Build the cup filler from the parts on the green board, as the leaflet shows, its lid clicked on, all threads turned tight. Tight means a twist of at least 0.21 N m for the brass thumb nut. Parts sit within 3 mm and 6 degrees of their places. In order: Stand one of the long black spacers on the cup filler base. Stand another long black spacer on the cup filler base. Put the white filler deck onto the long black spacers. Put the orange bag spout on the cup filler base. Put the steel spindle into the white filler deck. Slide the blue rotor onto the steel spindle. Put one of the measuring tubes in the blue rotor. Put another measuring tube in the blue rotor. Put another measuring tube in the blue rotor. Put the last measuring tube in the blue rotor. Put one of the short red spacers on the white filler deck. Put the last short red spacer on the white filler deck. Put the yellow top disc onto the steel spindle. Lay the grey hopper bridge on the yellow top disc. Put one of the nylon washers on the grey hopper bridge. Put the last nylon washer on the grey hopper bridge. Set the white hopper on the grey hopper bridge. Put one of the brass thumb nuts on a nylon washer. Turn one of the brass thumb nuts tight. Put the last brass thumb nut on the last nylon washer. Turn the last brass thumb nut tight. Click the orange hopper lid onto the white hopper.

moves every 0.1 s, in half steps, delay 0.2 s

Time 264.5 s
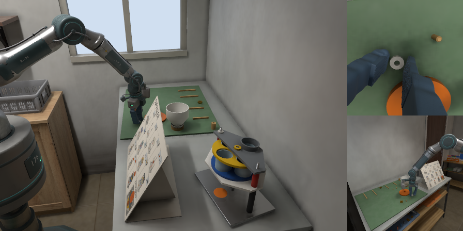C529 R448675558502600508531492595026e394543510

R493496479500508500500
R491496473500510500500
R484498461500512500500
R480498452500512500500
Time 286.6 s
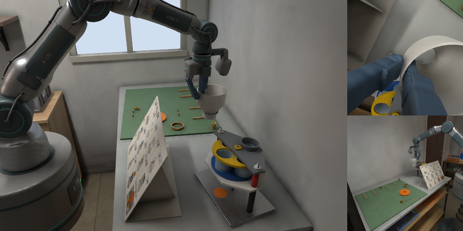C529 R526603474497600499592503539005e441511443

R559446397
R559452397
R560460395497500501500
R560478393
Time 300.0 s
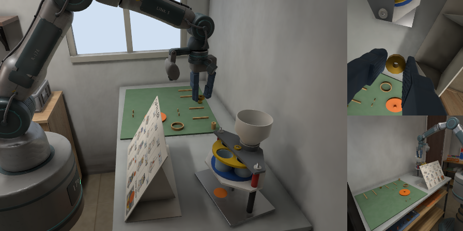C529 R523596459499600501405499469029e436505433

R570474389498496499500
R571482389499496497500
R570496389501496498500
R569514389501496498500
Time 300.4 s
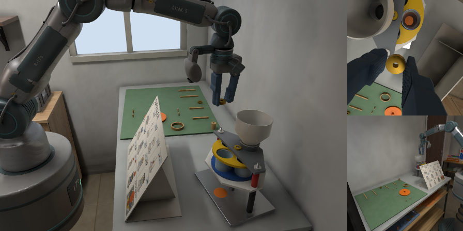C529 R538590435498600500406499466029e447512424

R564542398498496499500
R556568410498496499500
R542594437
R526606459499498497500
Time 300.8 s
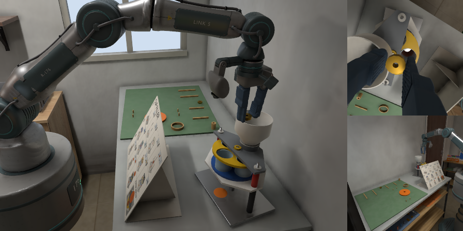C529 R553596413498600501407499463029e460528415

R511588483
R502560496
R497528503
R497508503
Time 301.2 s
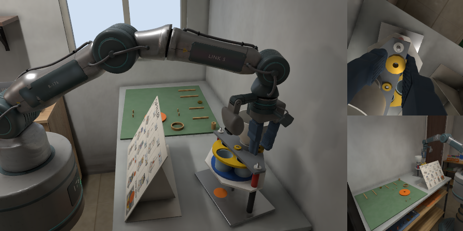C529 R559616404499600501408499461029e465536412

hold
hold
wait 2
R495496507
hold
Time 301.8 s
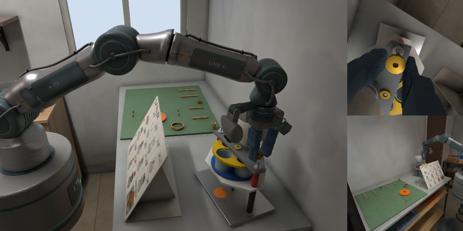C529 R559619405499600501408500462029e465537412

hold
hold
R497498501
R498500499
R499504497
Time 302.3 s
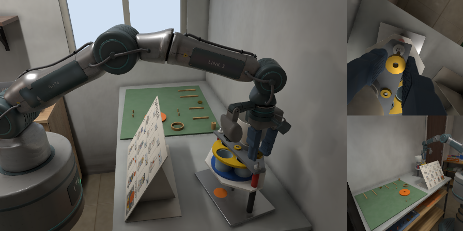C529 R558619405499600501408499462029e465536412

R499504497
R499504497
R499504497
R498506495
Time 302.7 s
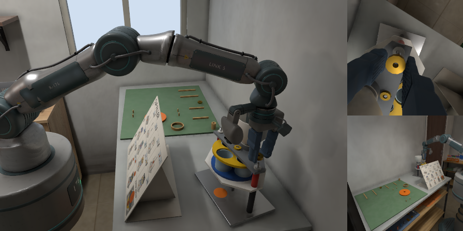C529 R559620404499600501408500462029e465537412

R500506496
R499504497
R498504499
R497504501
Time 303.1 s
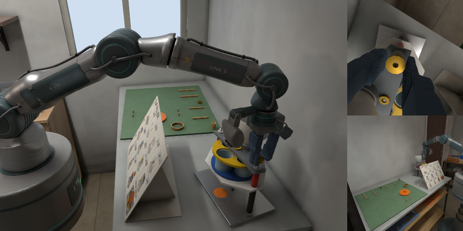C529 R559622403499600501408499462029e466539411

R497506503
R497506503
R497510503
R497508501
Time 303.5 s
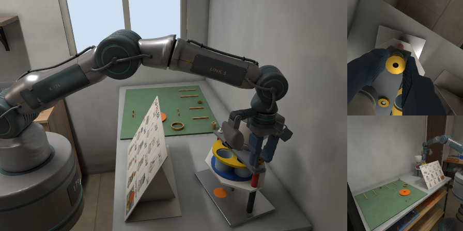C529 R559623403499600501408500462029e466539411

R497506501
R497504501
hold
R497500501
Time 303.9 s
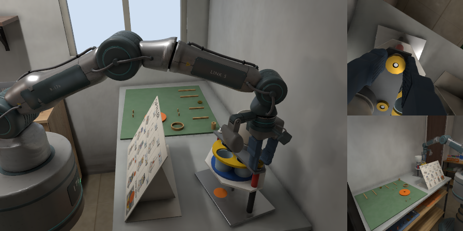C529 R559625403499600501408499462029e467540411

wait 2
E503500
E518500
E545500
E579500
E611500
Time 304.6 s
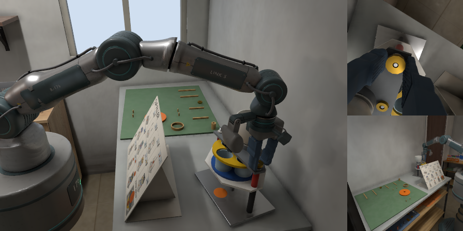C529 R559625403499600501408499462029e467540411

E635500
E650500
E652500
E643500
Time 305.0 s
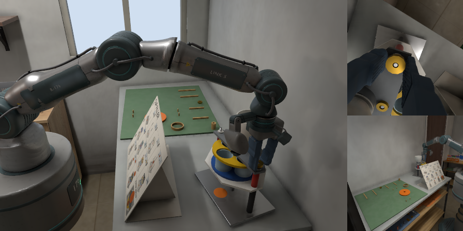C529 R559625403499600501408499462029e467540411

E622500
E591500
E555500
hold
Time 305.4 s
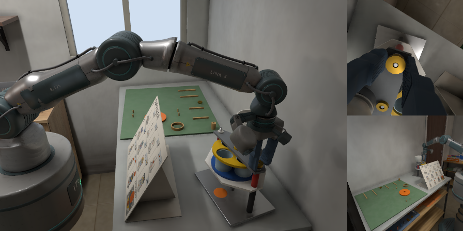C529 R559625403499600501408499462029e467540411

hold
hold
hold
hold
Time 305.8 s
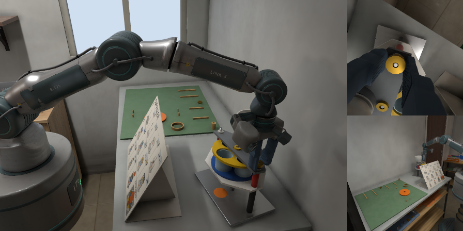C529 R559625403499600501408499462029e467540411

hold
R499500508500546500504
R499502513498590499500
R500502515499610498500
R503502514500612498500
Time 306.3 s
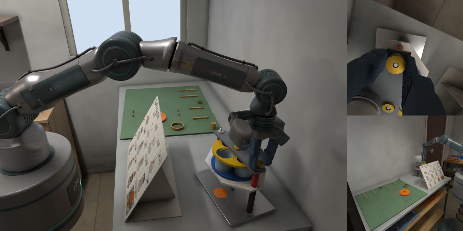C529 R559625404499600500400499492029e467540412

R506502513502612500500
R509504512503612501509
R511508510503612501490
R511510506503612500490
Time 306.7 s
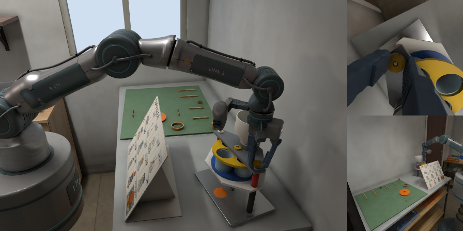C529 R560624407500600499426501567024e467540413

R511512505504612501500
R512512503504612500500
R511510498504612499509
R506510498502588498500
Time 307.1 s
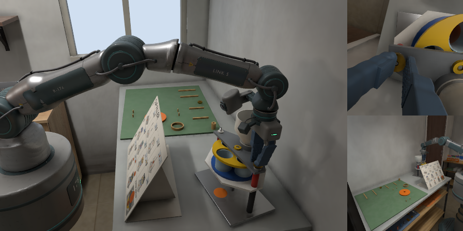C529 R563624408499600499498501600015e469545414

R502510498502544500500
hold
hold
R496498500500500500500
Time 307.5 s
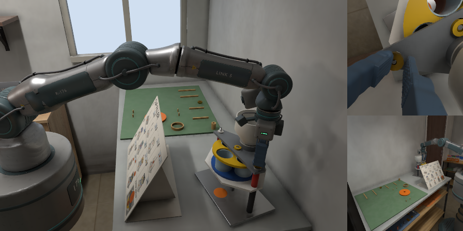C529 R564624408499600500537501593020e470548414

hold
R497498499
hold
hold
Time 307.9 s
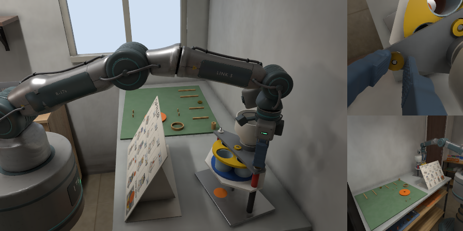C529 R564624408499600499537501593023e470548414

R496498500500500500516
hold
hold
R496498502
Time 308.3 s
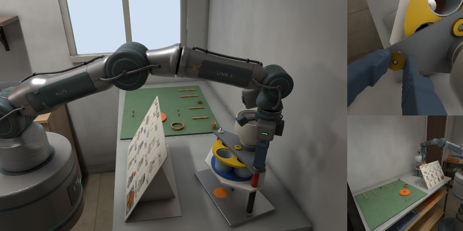C529 R564624408499600499537501593039e470548414

hold
R496500502501500497500
R495502502
R494504502502500499500
R495506504
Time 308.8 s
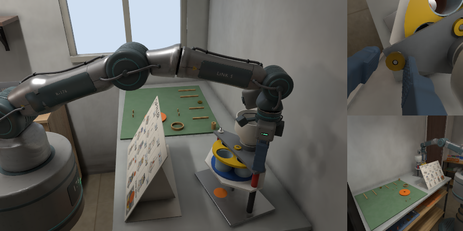C529 R565625408500600500537500593039e470547413

R496506501
hold
hold
hold
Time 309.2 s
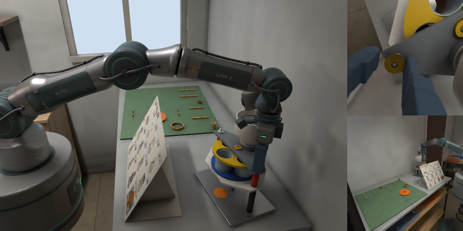C529 R564626408499600500537500593039e470547413

R494496500500500500485
R493494498
hold
R496496500499506498500
R499498498499536498500
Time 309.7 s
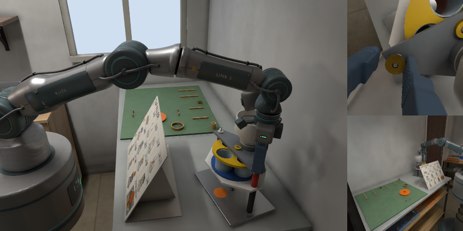C529 R564626408499600501537500593029e470546413

R503498497500570500500
R504498494500588500494
R504498492500590500500
R503496491501590499500
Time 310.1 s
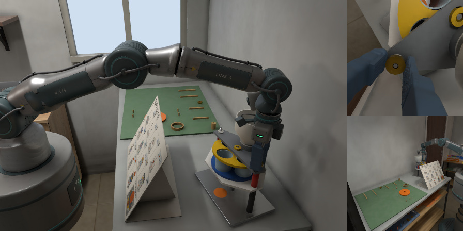C529 R565626407500600501566500575028e471548413

R501496491501590498500
R500496491498590499500
R498496491498584499500
R497496494498554500500
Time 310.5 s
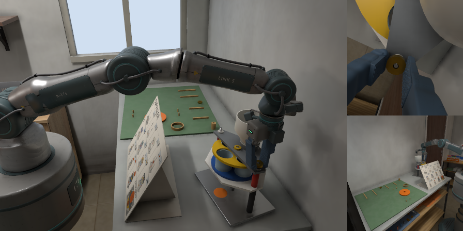C529 R566626405499600501598500519027e471551411

hold
R496496501500502498500
hold
hold
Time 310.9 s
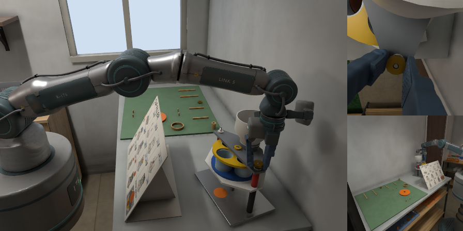C529 R566626404499600501599501486027e471551411

R496496500500500500512
hold
hold
hold
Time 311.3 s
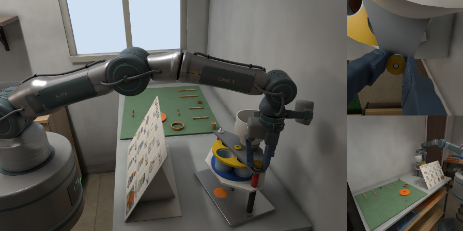C529 R566626404500600501599500486033e471551411

R496498502500494500500
R499498506500468500500
R499498510498442500500
R501498514498428500500
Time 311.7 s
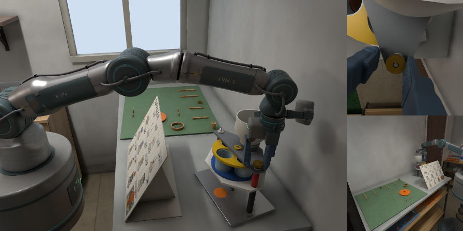C529 R566626404500600501600500490039e472552411

R495498514500424500500
R491498512500424500500
R489494511500424500500
R487496511500422500500
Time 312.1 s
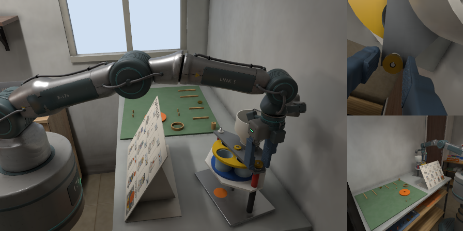C529 R567626406500600500591500542039e472551412

R487498510500422500500
R486498508500424500500
R486498508500424500500
R485496506500422500500
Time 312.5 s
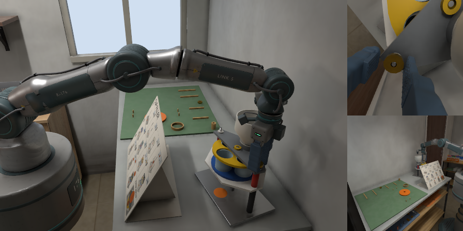C529 R565626408500600500554500584039e470547413

R484496504500422500500
R484496501500424500500
R484496499500424500500
R484498499498424502500
